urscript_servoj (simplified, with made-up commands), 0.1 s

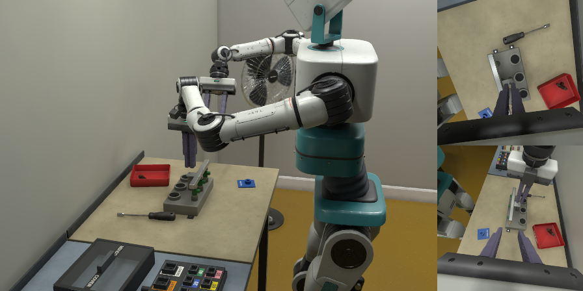R joints 90 68 -94 107 -63 65 -56, 437 -201 982, 2 57 -82, 100 -3 0, 44. L joints 71 4 -73 77 -112 100 150, 474 -22 905, 0 0 -100, 99 -14 0, 7. Torso joints 391. Base. Camera 91 1486 1588, 17 -91 -37, -98 -19 0
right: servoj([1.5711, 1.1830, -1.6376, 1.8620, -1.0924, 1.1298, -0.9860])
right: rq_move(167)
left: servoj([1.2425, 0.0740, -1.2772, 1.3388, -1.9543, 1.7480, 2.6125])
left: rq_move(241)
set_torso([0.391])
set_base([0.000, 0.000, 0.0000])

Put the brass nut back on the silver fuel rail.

left: servoj([1.2251, 0.0782, -1.2892, 1.3390, -1.9696, 1.7250, 2.6093])
left: rq_move(255)
